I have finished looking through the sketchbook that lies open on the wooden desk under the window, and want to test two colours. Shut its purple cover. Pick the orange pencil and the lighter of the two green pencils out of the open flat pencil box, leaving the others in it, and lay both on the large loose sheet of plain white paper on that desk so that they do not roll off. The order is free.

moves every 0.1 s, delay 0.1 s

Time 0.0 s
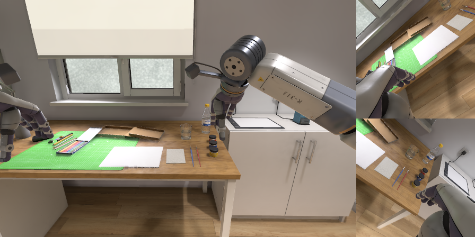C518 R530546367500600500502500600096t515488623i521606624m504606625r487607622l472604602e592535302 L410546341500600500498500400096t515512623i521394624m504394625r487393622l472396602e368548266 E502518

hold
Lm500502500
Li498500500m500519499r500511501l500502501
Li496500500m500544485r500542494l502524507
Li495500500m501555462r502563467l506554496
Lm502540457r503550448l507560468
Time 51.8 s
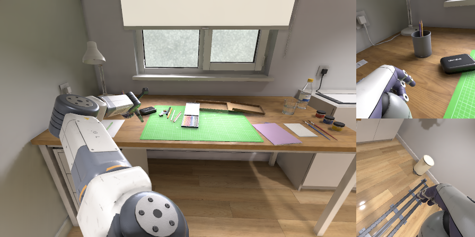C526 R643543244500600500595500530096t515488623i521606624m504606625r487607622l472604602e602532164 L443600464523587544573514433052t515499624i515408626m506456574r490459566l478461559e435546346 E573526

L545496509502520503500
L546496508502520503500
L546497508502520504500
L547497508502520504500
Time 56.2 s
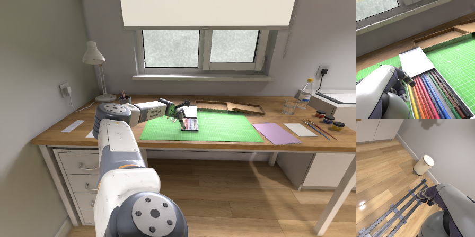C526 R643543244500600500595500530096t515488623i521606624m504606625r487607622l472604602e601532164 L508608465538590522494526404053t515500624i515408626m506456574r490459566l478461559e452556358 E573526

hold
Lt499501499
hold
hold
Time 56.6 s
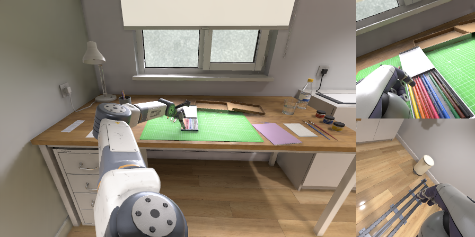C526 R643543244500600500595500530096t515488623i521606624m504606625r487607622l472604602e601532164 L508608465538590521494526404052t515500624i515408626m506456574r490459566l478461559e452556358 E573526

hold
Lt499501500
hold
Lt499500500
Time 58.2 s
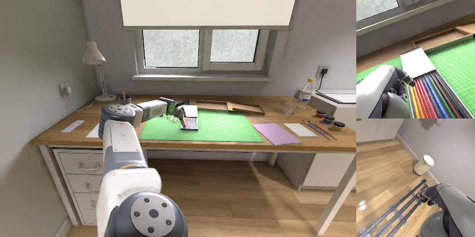C526 R643543244500600500595500530096t515488623i521606624m504606625r487607622l472604602e601532164 L509607468538590521494526404052t514499624i515408626m506456574r490459566l478461559e455557360 E573526

L505489504
L507491505t501499500
L508493505
L510494505
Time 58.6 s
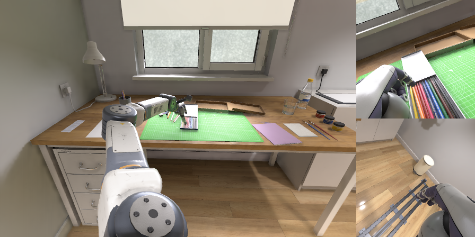C526 R643543244500600500595500530096t515488623i521606624m504606625r487607622l472604602e602532164 L511603469538590521494526404051t514498624i515408626m506456574r490459566l478461559e456558360 E573526

L511495505
L512498504
L512501504
L511503505t500499500
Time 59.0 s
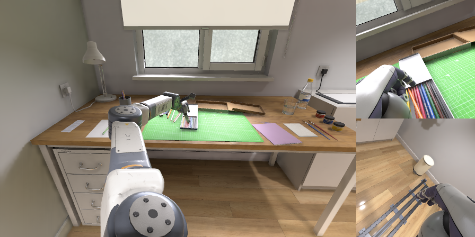C526 R643543244500600500595500530096t515488623i521606624m504606625r487607622l472604602e601532164 L515602471538590521494526404051t515498624i515408626m506456574r490459566l478461559e460559362 E573526

L511506504
L508508504
L507510503t500499500
L503511504
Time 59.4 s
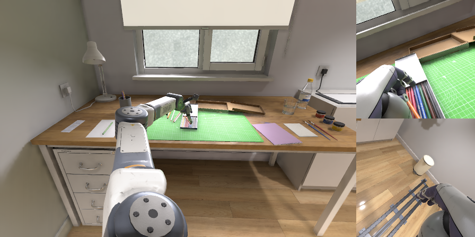C526 R643543244500600500595500530096t515488623i521606624m504606625r487607622l472604602e601532164 L519604472538590521494526404051t515498624i515408626m506456574r490459566l478461559e464560363 E573526

L502508500
L500502495
L496493491t500501500
L491486490
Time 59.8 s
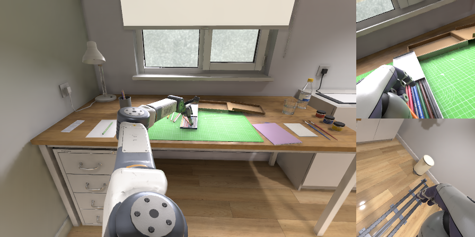C526 R643543244500600500595500530096t515488623i521606624m504606625r487607622l472604602e601532164 L519606472538590522494526404051t515498624i515408626m506456574r490459566l478461559e465561363 E573526

L485485492
L480488494
L482493496
L489497498
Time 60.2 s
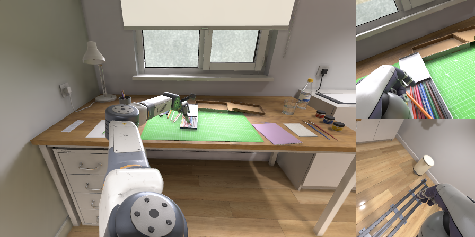C526 R643543244500600500595500530096t515488623i521606624m504606625r487607622l472604602e601532164 L513601469538590522494526404052t515499624i515408626m506456574r490459566l478461559e458558361 E573526

hold
hold
hold
L501501501502505505500t500497499i500504497
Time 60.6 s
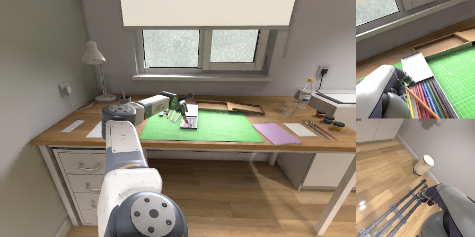C526 R643543244500600500595500530096t515488623i521606624m504606625r487607622l472604602e601532164 L512601468538590522494526404052t515499624i515408626m506456574r490459566l478461559e456557360 E573526

L502502503505510511500t501491494i500511487
L503503504506513515500t501487484i501513482
L502503504507513516500t500490484i501510486
L502503503507513515500t500491488i501509494
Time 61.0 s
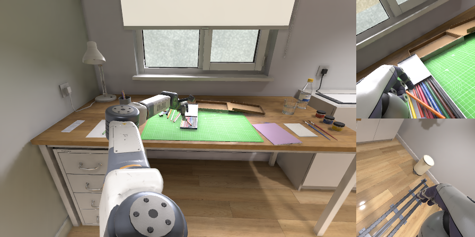C526 R643543244500600500595500530096t515488623i521606624m504606625r487607622l472604602e601532164 L512602470528593523478529407032t516486614i516422610m506456574r490459566l478461559e458558361 E573526

L502503503507513515500t501490495i501510499
L503504503506513515500t501489499i501510500
L503504503506513516500t501491500i501505500
L502503503507513516500t500498500i500501499
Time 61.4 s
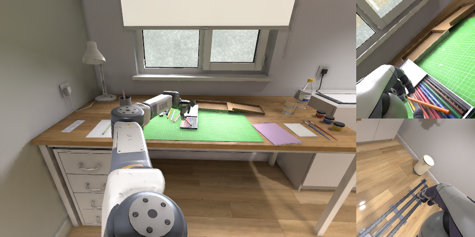C526 R643543244500600500595500530096t515488623i521606624m504606625r487607622l472604602e602532164 L513603471513595527456530415015t517475606i517433608m506456574r490459566l478461559e462559362 E573526

L502503503507513515500t500500498i501506497m501500498r500500498l501500499
L502503503507513515500t500501500i500502500m501500500r500501500l501500500
L502504503506512515500t500498500m500500501
L503504503506512515500t500497500i500502500m500500501
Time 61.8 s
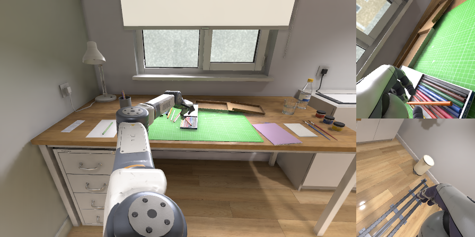C526 R643543244500600500595500530096t515488623i521606624m504606625r487607622l472604602e602532164 L513604472499594535437526427012t517473606i518436607m507456573r490460565l479461559e465561363 E573526

L503504503506513515500t501491497i502509497m500500497r500499498l500500498
L503504503507513515500t500499500i500502500m499500500r500499500l500500501
L503504503507513515500i499497501m500500501l500500501
L502505503507513516500i499494502m500500502
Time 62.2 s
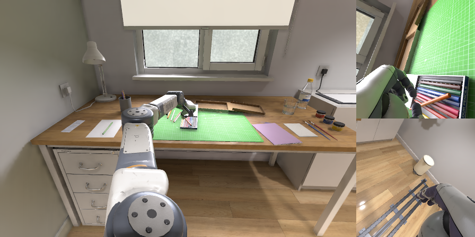C526 R643543244500600500595500530096t515488623i521606624m504606625r487607622l472604602e601532164 L513606474487589544421518441005t517468605i518440606m506457573r490460565l479461559e469562364 E573526

L502507504506513516500
L503510504506512515500
L503513505506511514500
L501517505504508509500
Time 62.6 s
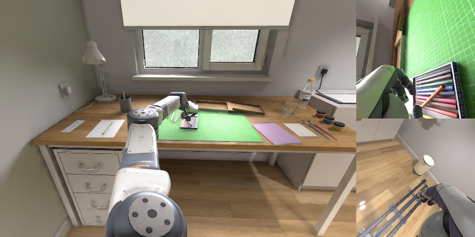C526 R643543244500600500595500530096t515488623i521606624m504606625r487607622l472604602e601532164 L514608476478581554410504457009t517470606i518435608m506456574r490459566l479461560e473563365 E573526

L501518504502504504500
L499513503
hold
hold
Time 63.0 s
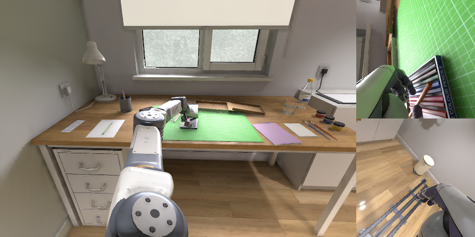C526 R643543244500600500595500530096t515488623i521606624m504606625r487607622l472604602e601532164 L514614477476578558408500462009t517470606i518435608m506456574r490459566l479461560e477565366 E573526

hold
hold
L500500500t500496500i500505500
hold
Lt500496500i500505500
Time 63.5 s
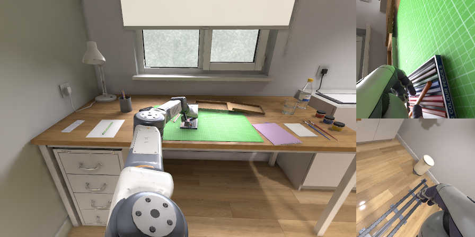C526 R643543244500600500595500530096t515488623i521606624m504606625r487607622l472604602e601532164 L514614477476578558408500461006t517469606i518438608m506456574r490459566l479461560e477565366 E573526

Li501505500
Li501505500
Lt501502500i501505500
Lt500503500i500505500
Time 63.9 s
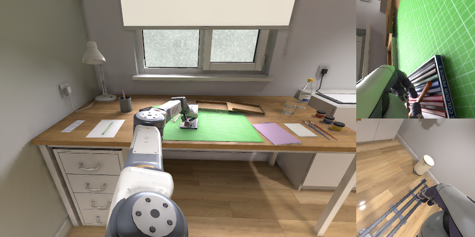C526 R643543244500600500595500530096t515488623i521606624m504606625r487607622l472604602e601532164 L514614477476578558408500461001t517466606i519444608m506457574r490459566l479461560e477565366 E573526

Lt500501500i499501500
Lt500497499i500502498m500500499r500500499l500500499
Lt500496500i500503499m500500501r500501500l500501500
Lt500496500i500503500m500500501
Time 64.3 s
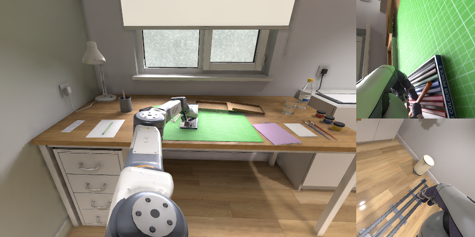C526 R643543244500600500595500530096t515488623i521606624m504606625r487607622l472604602e601532164 L514614477476578558408500461000t517466606i519447607m506457574r490460566l479461559e477565366 E573526

Lt500496501m500500501r500500501l500500501
Lt500498499i500501499r500499500
Lt501496497i501503497m500500497r500499498l501499498
Lt501495496i501505496r500500497
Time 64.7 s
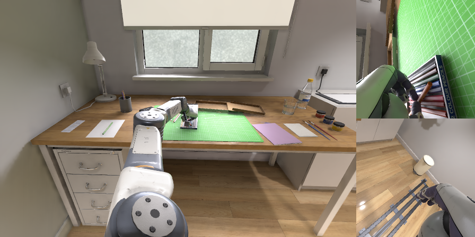C526 R643543244500600500595500530096t515488623i521606624m504606625r487607622l472604602e602532164 L514613477476578558408500461000t517464607i519447608m506457574r490460566l478461560e477565366 E573526

Lt501496497i501505497m500500497r500500497l501500497
Lt501494497i501506497m500500497r500500497l500500497
Lm500500497r500500497
Lm500500497r500500497l500500498
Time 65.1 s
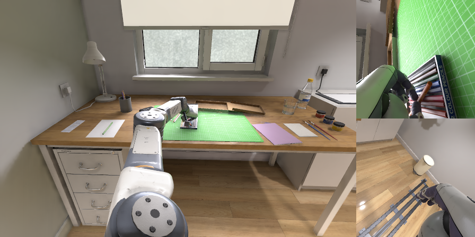C526 R643543244500600500595500530096t515488623i521606624m504606625r487607622l472604602e601532164 L514614477476578558408500461000t518465606i519448607m507457570r490460562l479460556e477565366 E573526

Lm500500497r500500497l501499498
hold
L500499500m500500497r500499497l500499498
L500494498
L500487497m500500497l500500498
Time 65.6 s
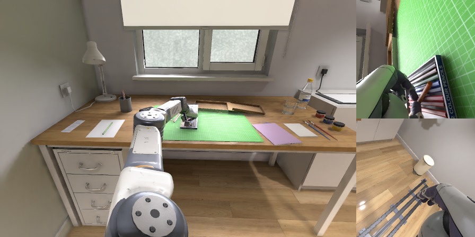C526 R643543244500600500595500530096t515488623i521606624m504606625r487607622l472604602e601532164 L514614477476578557408500461000t518465606i519448608m507456566r490459559l479459553e477565366 E573526

L497478494
L493474492500501500500m500499498r499499499l500499499
L483479491
L473487490500502500500
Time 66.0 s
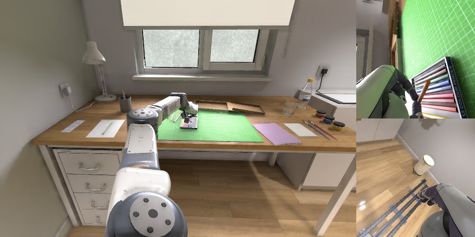C526 R643543244500600500595500530096t515488623i521606624m504606625r487607622l472604602e601532164 L513607475476578558408500462000t518464606i519448608m507456563r490459557l479459551e471562365 E573526

Re500499500 L461495488500503500500m500499500r500499499e463491489
L453499487500504500500
L448501486500505500500
L446501486499505500500
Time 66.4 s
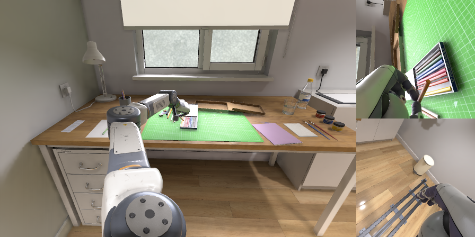C526 R643543244500600500595500530096t515488623i521606624m504606625r487607622l472604602e601532164 L500603471478578559406500465000t518464606i519448608m507455563r490458556l478458551e458559361 E573526

L446500485499505500500
L446500485499504500500
L445500486500504500500
L445501486500504500500
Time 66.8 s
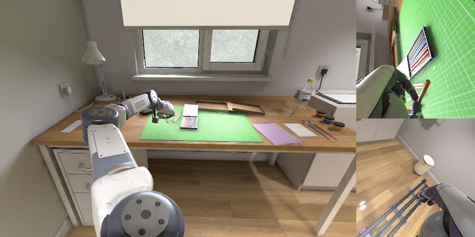C526 R643543244500600500595500530096t515488623i521606624m504606625r487607622l472604602e601532164 L479603465482578560404500471000t518464606i519448608m507455563r490457556l478458551e444558354 E573526

L445501486500505500500
L446501485499505500500
L446500485499505500500
L448500486500504500500
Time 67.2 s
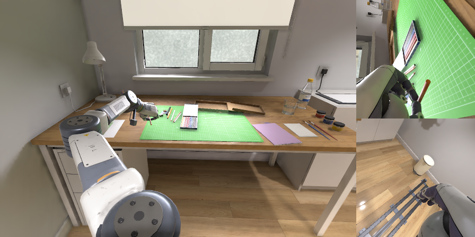C526 R643543244500600500595500530096t515488623i521606624m504606625r487607622l472604602e601532164 L456604459486578561402500478000t518464606i519448608m507455563r490457556l478458551e433562346 E573526

L455500488500503500500
L463501491500503500500
L478500495
L491500498
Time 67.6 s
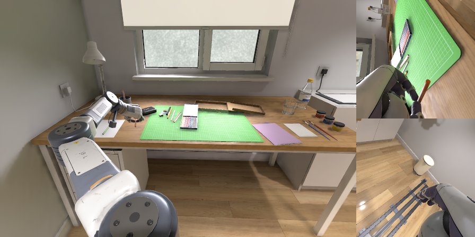C526 R643543244500600500595500530096t515488623i521606624m504606625r487607622l472604602e602532164 L441604455489578561402500482000t518464606i519448608m507455563r490457556l478458551e431564344 E573526

hold
L500500500
Lt500495498
B497501500
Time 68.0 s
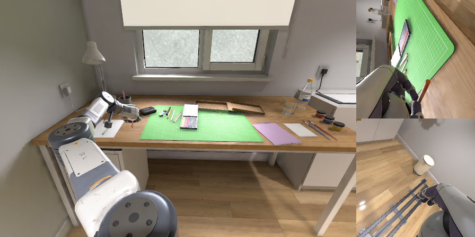C526 R643543244500600500595500530096t515488623i521606624m504606625r487607622l472604602e601532164 L438604454489578562402500483000t518464606i519448608m507455563r490457556l478458551e430565344 E573526

R500500499 L500500499 B487504500
B473509500
B458514500
B448518500
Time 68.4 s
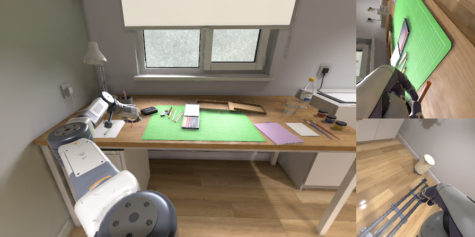C526 R643543244499600500595501530096t515488623i521606624m504606625r487607622l472604602e598532164 L438603454489578562402499483000t518465606i519448608m507455563r490457556l478458551e426565343 E573526

R497498501 B443521500
B442521500
B445518500
B454516500
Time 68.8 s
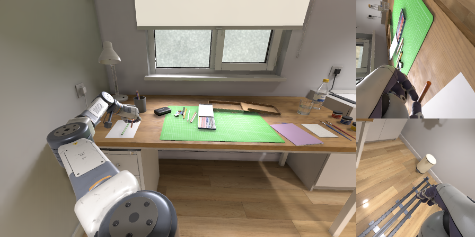C526 R643543244500600500595500530096t515488623i521606624m504606625r487607622l472604602e601532164 L438604454489578561402500483000t518465606i519448608m507455563r490457556l478458551e430565343 E573526

B466513500
B479507500
hold
hold
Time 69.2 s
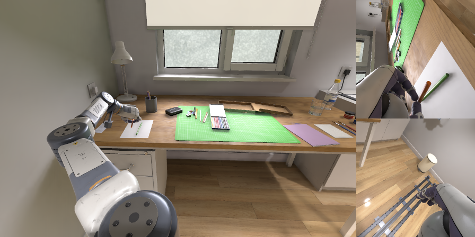C526 R643542243500600500595500530096t515488623i521606624m504606625r487607622l472604602e602532163 L439604454489578561402500483000t518465606i519448608m507455563r490457556l478458551e431565343 E573526

hold
hold
hold
L499500500
